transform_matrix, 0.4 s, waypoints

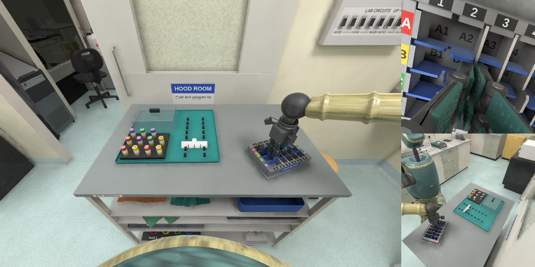R 626 -215 54, 0 0 -100, 51 -86 1, 2. Head 11 42. Camera 133 15 554, 73 14 -66, 19 -98 0
matrix: 0.862 0.507 0.005 0.626 0.507 -0.862 -0.003 -0.215 0.002 0.005 -1.000 0.054; gripper: 0.002
head: 0.187 0.726

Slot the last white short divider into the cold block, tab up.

matrix: 0.862 0.507 0.006 0.626 0.507 -0.862 -0.003 -0.215 0.004 0.006 -1.000 0.056; gripper: 0.024
head: 0.188 0.726
